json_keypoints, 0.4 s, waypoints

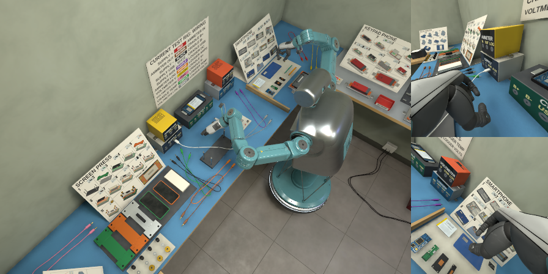R 470 -309 221, 0 4 -100, 100 -7 0, 11, tips 15 28 124, 15 65 125, 6 44 75. L 663 321 69, 53 -12 -84, -22 -98 0, 11, tips 17 -29 106, 17 -66 108, 7 -43 73. Base. Camera 186 1122 1474, 27 -46 -85, -86 -50 -1
{"right": {"points": [469.8, -313.7, 341.2, 454.3, -308.1, 221.3, 485.1, -310.2, 221.2], "thumb": [15.2, 28.4, 124.1], "index": [15.3, 64.9, 125.3], "middle": [6.2, 43.8, 74.6]}, "left": {"points": [599.3, 336.0, 169.4, 659.9, 306.1, 69.1, 666.8, 336.1, 68.9], "thumb": [17.1, -28.7, 106.4], "index": [17.3, -65.6, 108.2], "middle": [6.6, -43.5, 73.4]}, "base": [0.0, 0.0, 0.000]}

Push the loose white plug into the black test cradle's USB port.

{"right": {"points": [469.7, -313.9, 340.9, 453.8, -307.9, 221.1, 485.2, -310.2, 220.9], "thumb": [14.8, 27.7, 124.2], "index": [15.3, 65.5, 124.6], "middle": [6.1, 43.7, 73.7]}, "left": {"points": [567.3, 231.1, 153.3, 625.9, 198.4, 52.6, 634.1, 228.7, 52.4], "thumb": [15.8, -29.5, 107.0], "index": [17.3, -66.0, 108.1], "middle": [6.6, -43.6, 73.6]}, "base": [-0.1, 0.0, 0.000]}
